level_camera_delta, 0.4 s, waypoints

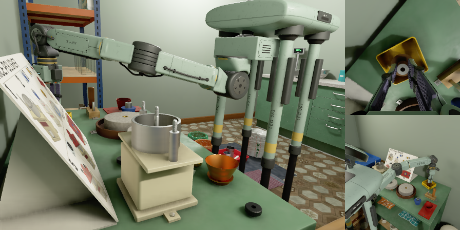R -438 211 841, 0 100 0, 31 0 95, 26. Base. Camera 1135, 1 26 97, 100 -5 0

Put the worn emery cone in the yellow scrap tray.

R500505500500500500524 B500500500
